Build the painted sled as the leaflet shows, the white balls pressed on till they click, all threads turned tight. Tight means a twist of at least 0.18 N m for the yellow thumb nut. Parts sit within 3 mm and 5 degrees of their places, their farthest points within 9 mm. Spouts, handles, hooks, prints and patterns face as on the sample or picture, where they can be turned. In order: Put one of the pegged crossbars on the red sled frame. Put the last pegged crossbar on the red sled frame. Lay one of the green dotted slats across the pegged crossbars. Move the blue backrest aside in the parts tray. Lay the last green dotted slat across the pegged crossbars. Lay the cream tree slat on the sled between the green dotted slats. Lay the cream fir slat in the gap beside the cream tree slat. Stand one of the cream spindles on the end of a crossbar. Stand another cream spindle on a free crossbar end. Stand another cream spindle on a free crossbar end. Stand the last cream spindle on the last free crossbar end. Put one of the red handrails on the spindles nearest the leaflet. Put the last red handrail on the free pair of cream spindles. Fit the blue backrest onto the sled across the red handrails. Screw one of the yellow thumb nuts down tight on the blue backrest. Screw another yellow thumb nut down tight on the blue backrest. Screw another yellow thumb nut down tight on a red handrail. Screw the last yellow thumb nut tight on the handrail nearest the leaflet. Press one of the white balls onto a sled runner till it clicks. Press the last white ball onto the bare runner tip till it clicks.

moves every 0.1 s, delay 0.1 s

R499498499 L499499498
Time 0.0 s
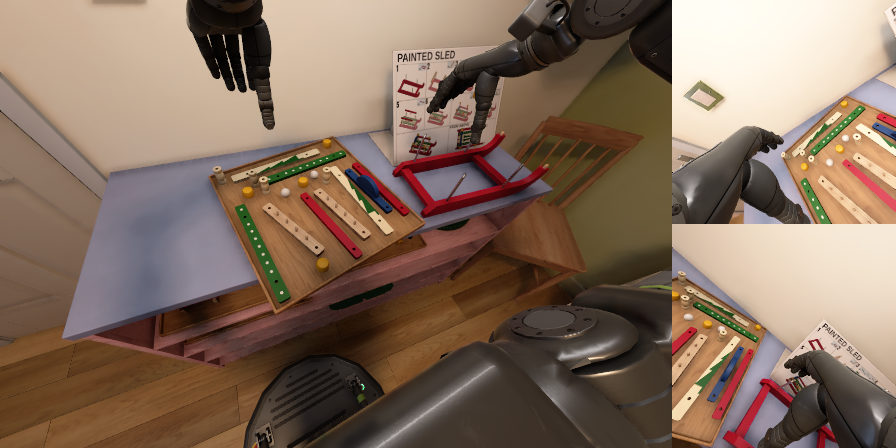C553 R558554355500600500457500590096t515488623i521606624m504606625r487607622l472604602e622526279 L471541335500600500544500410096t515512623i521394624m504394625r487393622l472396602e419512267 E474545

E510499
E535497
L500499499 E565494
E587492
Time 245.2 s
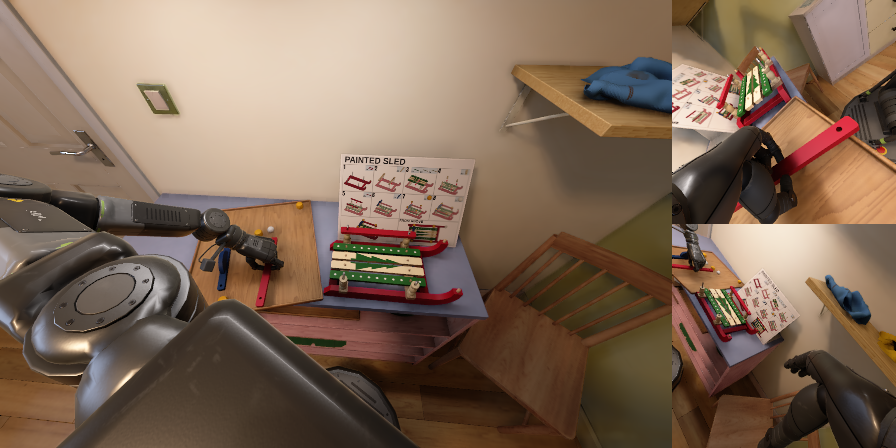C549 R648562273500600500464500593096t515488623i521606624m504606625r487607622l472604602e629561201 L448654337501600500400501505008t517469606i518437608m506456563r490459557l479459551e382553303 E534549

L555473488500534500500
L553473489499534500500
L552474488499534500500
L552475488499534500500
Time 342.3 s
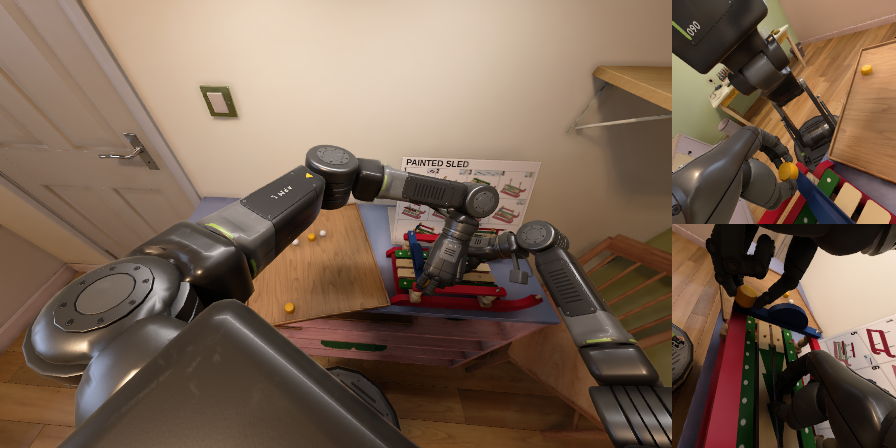C549 R583645334500600501417500555015t516533625i524563626m507562625r490540566l478539559e600597247 L553628315500600500545500589021t515471625i524435625m505436625r490457556l478458551e494565336 E534549

Ri500499499 L500500501500464500500t500501500i501498500m500498500e468502514
Rt497485502 L500500501500450500500t501501500i500498500m500498500
L500500501500442500500t501503500i500496500m500496500e447498519
L500501501500442500500t501504500i500495500m500496500r500500503l500502504
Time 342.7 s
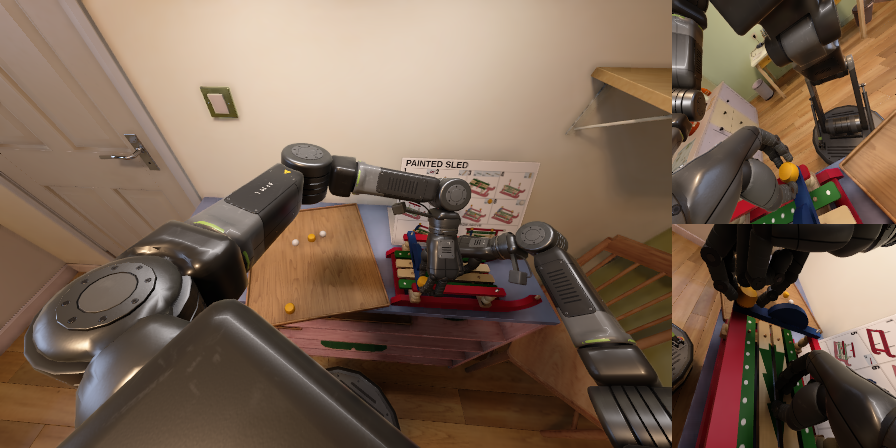C549 R583645334500600501417500555014t516533624i524562625m507562625r490540566l478539559e600597247 L553629315500600500491500600026t515474625i525433625m505433625r490458556l478458551e482567341 E534549

Ri500501501 L500500501500447499500i499497500m501497500r500501503l500501503
L501499500500452499500t500501500i499499500r500501507l501502506e467480508
L502499500500457499500
L502499500500462500500l500500503e486472504
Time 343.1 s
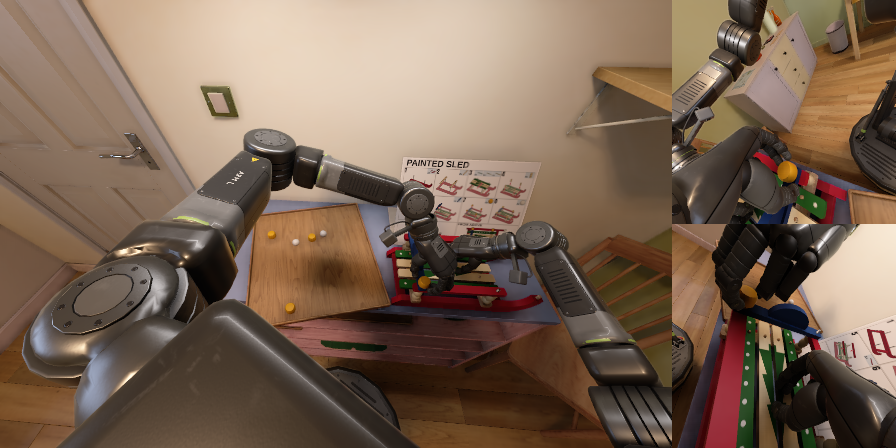C549 R584645334500600501417500555016t515532624i524562626m507562625r490540566l478539559e600597247 L553629315500600501426499567033t516477625i524429625m506430625r490460561l478460555e465563346 E534549

L501501500499466500500r500500502l500500502
L501500499499468500500r500500502l500500502e491499501
L501500499499467500500r500500502e489523499
L502500501500463500500r500500502
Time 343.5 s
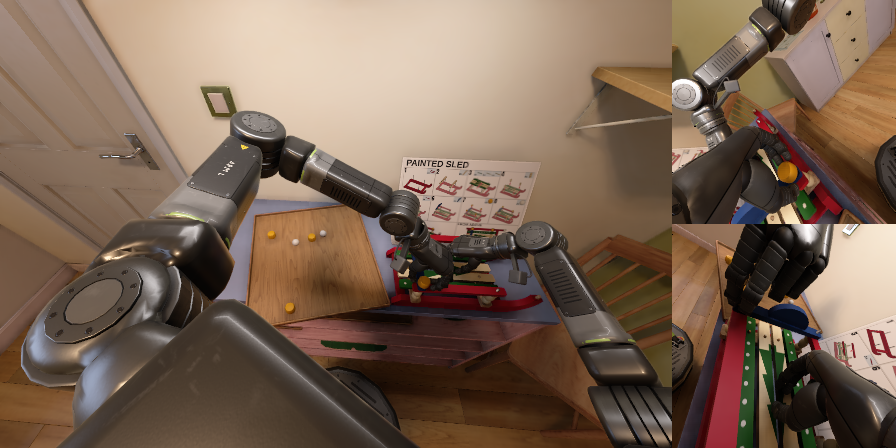C549 R583645334500600501416500555016t515532624i523562626m507562625r490540566l478539559e600597248 L552628315500600500403500525032t516477625i524429625m506430625r490460565l478460558e461555347 E534549

L503499502501461500500
Ri500500499 L503500502501456500500l501501501
L503500501500448500500
L503500501500442500500e537525490
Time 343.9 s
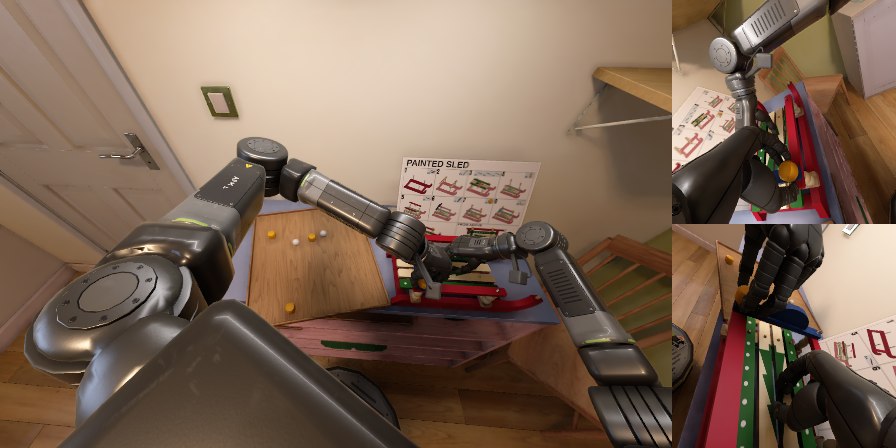C549 R584645334500600501417500555016t515532624i523562625m507562625r490540566l478539559e600597247 L553629315500600500406500466032t516477625i524430625m506430625r490460566l479461560e461566346 E534549

L503500501500441500500
Ri500500501 L502500500501455500500
L501500500501478501500
hold
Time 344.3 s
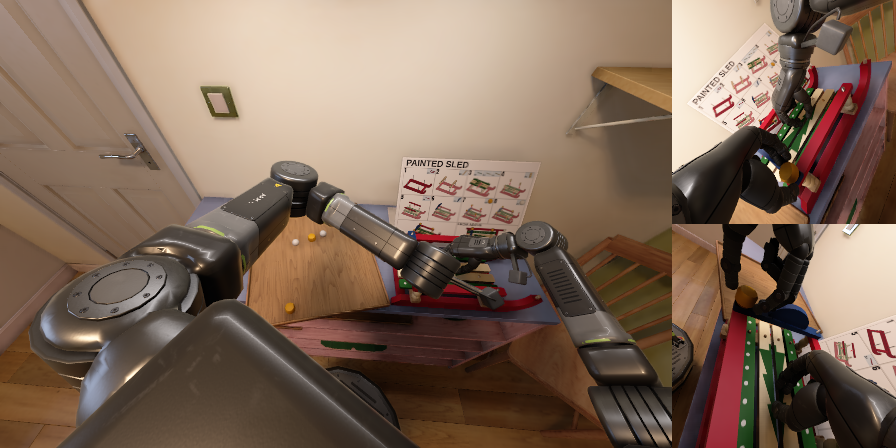C549 R583645334500600501417500555015t515532624i524562625m507562625r490540566l478539559e600597248 L553628315501600500450500413032t516477625i524430625m506430625r490460566l479461560e475576341 E534549

Rt498485502 L501501501
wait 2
Rt499486502 Lt499499500
Ri501501500 L502500501500501500500t499494500i500505500m500505500
L501500501500503500500
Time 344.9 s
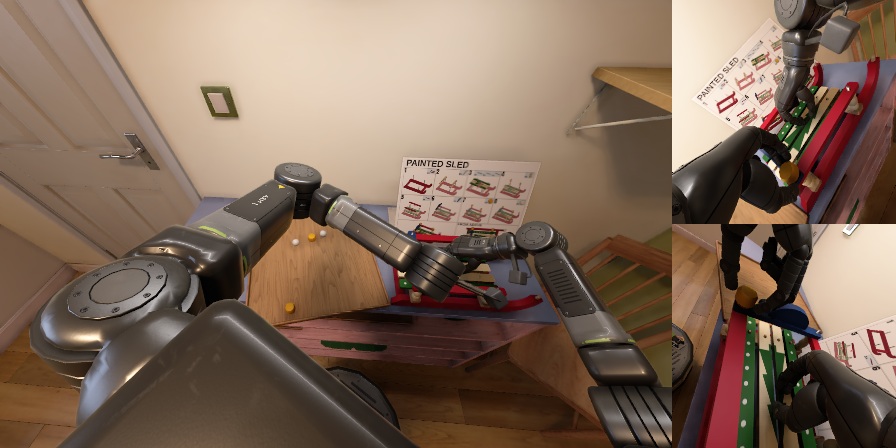C549 R583645334500600501416500555016t515531624i523561625m507562625r490540566l478539559e600597247 L553628315500600500452500413032t515477625i524430625m506430625r490460566l479461560e477577341 E534549

L501500501500507501500t500494500i500505500m500505500
Rt498487502i500501500 L501500501500513501500t500500499i500505500m500505500
L501500501500526500500i500501500m500502500e478487509
Ri500501500 L501500500500539500500t501487496i499505498m500504498r500500499l500500499
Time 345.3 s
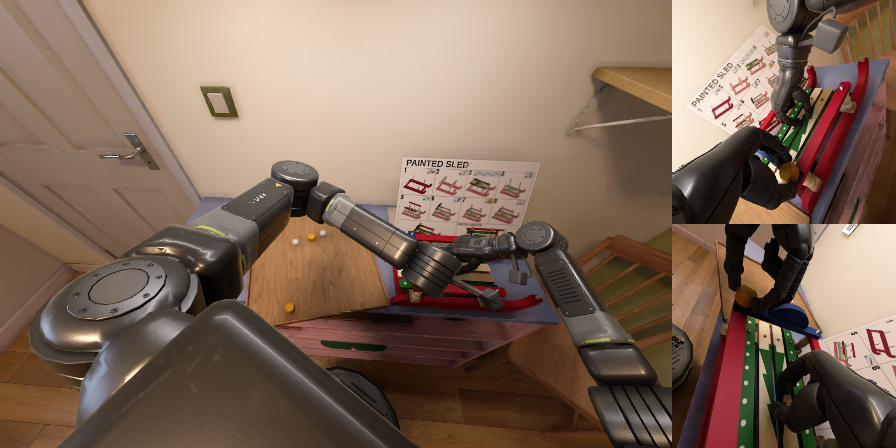C549 R584645335500600501417499555016t515532624i524562625m507562625r490540566l478539559e600597248 L553628316500600500443500418024t515473625i524434626m506435626r490460566l479461560e475576342 E534549

Rm499500500 L501500500499546500500t502474493i498510497m500509496r500500497l500500497
L500500500499547500500t503467488i498515495m499513494e468479509
L501500500499546500500m499514494r500500497l501500497
L501500500499545500500t502471488i498517494r500500497l501499497
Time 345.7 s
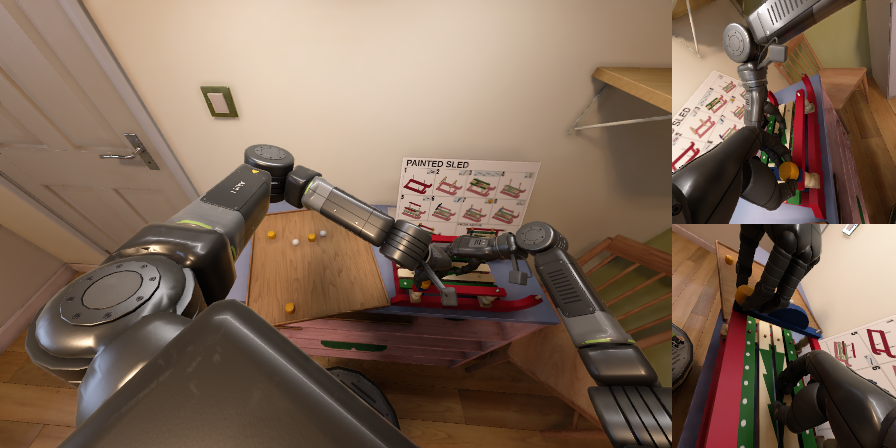C549 R584645334500600501417500555016t515531624i524562625m506562625r490540566l478539559e600597247 L553628315500600500406500465020t516470624i524434625m506436625r490460564l479461558e462568346 E534549

Ri500502501 L502500500499541500500m500515493r500500497e497469504
L502500500500535500500r500500497l500500498
Rt498488503 L502500500500533500500r500500497l500500498
L501500500500533500500
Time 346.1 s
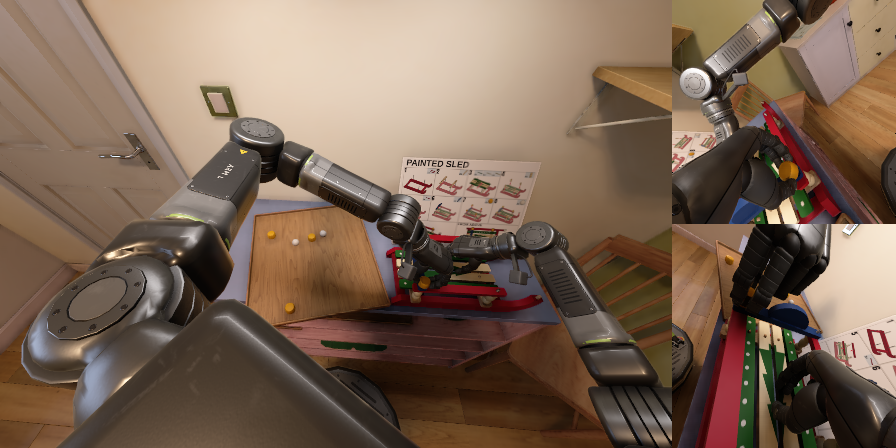C549 R584645334500600501416499555016t515531624i524562625m506562625r490540566l478539559e600597247 L553628315499600500402499522020t515470624i525435625m506436625r490460561l479460555e460557347 E534549

L501500500500533500500i497516495r500499497l500499498e505519498
L501500500499535500500e508531496
L501500500499540500500
L501500500500545500500
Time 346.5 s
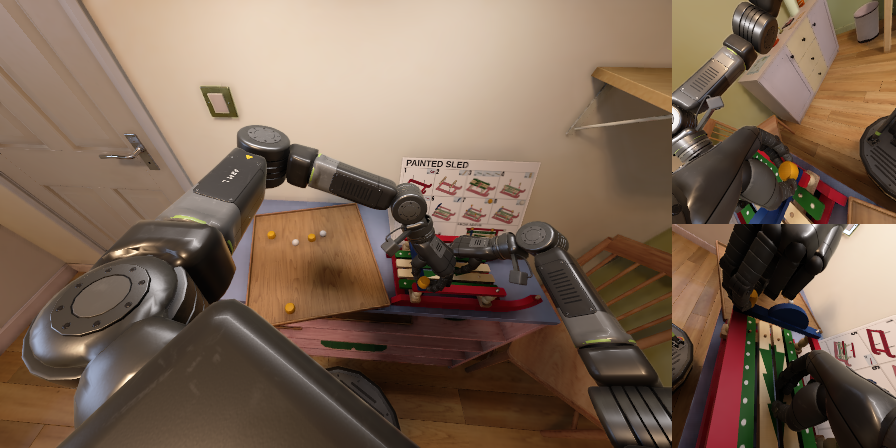C549 R584645334500600501417499555015t515533624i524563625m506562625r490540566l478539559e600597247 L553629316500600500423499564020t515470624i525435625m506436625r491459557l479460552e463563346 E534549

L501500499500547500500r499499499l500499499
L500500499500548500500
Rt498486502 L500499500500548500500e542500488
L500499500500547500500
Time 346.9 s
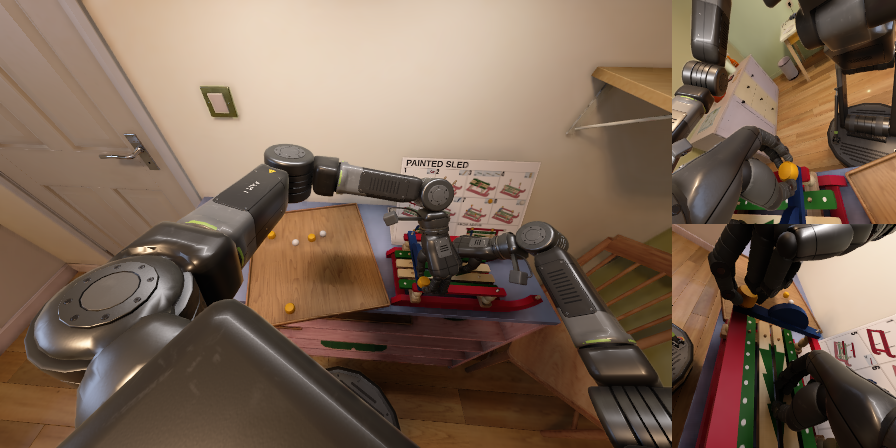C549 R584645334500600501416500555015t516533624i524563625m506562625r490540566l478539559e600597247 L553629315500600500478500598020t515470624i524435625m506436625r490458557l478459551e476569343 E534549

Rt498486502i500501500 L500500500501546501500r500498499e542492484
L500499500501542501500
L500499500501525501500e522491490
R502517495
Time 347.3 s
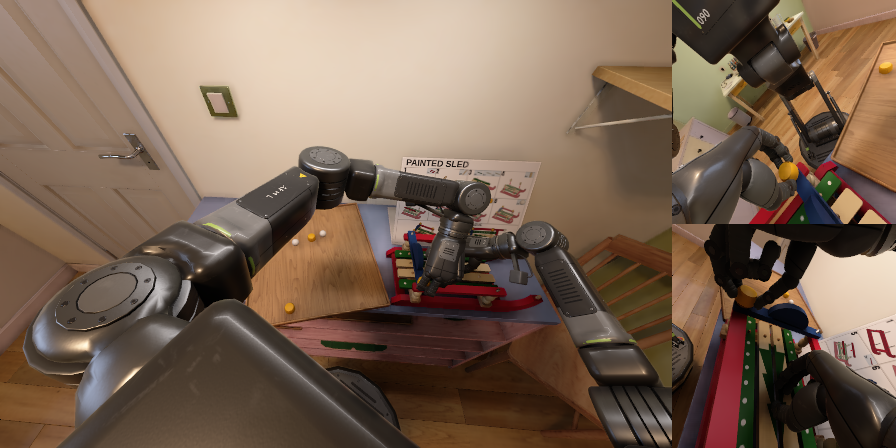C549 R583645334500600501416499555015t516532624i524563625m506562625r490540566l478539559e600597247 L553628315500600500541500591020t515471624i524436625m506436625r490457556l478459551e492566337 E534549

L499499501
L499499501500500500500
hold
Ri500500501 Lt502473490i497514496m500512495
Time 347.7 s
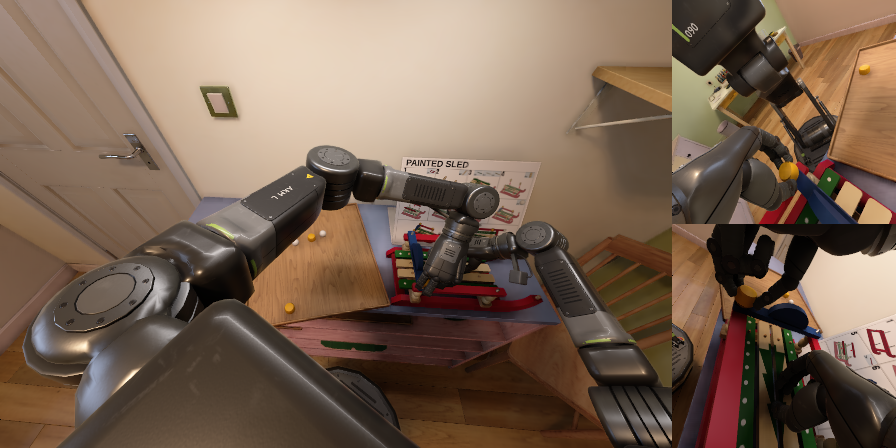C549 R583645334500600501416499555015t516532624i524563625m506562625r490540566l478539559e600597247 L553629315500600499548501588020t515471624i524436625m506436625r490457556l478459551e494565336 E534549

L499499501501499500500t501487497i499506498m500506498
L499499501501497500500t500501500i501500500m500499500
L499500501501491500500i500499500
L500500501501484500500t500501500i500498500m500498500
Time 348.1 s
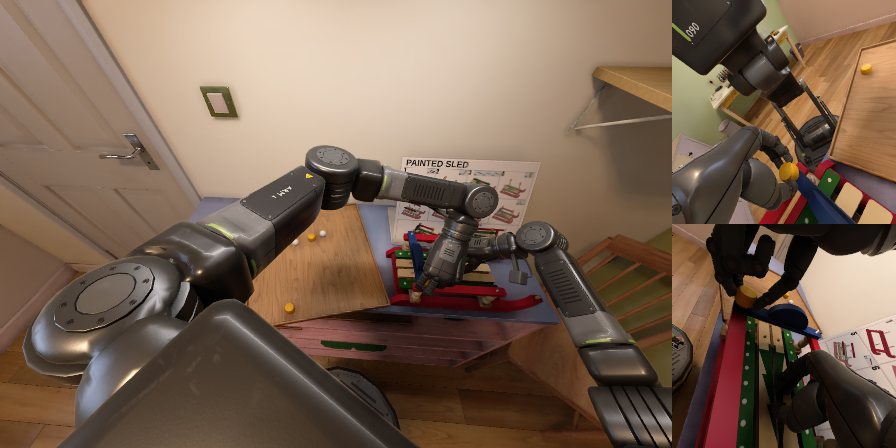C549 R583645334499600501416499555016t516531624i523562626m506562625r490540566l478539559e599597247 L553628315500600499546501589023t515473625i525435625m506435625r490457556l478459551e494565336 E534549

L500500501501469500500t501501500i500497500m500498500
L500500501500453500500t501503500i500496500m500496500e459501518
Ri501502500 L499500502500444500500t501504500i500496500m500496500r500502504l500500503
L500500502500441500500i499498500r500501503l500501503e449496516
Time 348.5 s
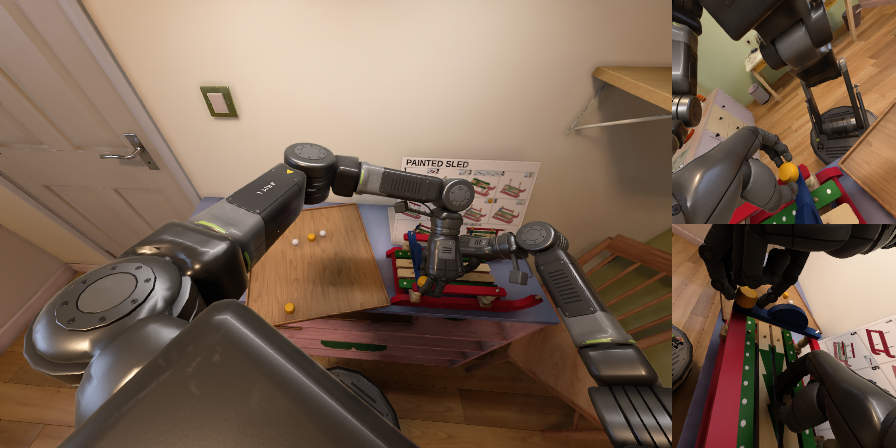C549 R583645334499600501416499555016t515531624i523561626m506562625r490540566l478539559e600597247 L553628315500600500497500600029t515475625i525431626m506432625r490457556l478459551e484566341 E534549

L501499501500445500500t500501500r500502507l501502506
L501499500500451499500r500501504l500501504e464482509
L501500499500456499500r500500504l500500503
Rt497488502 L501499500500461499500r500500502l500500502e485474504
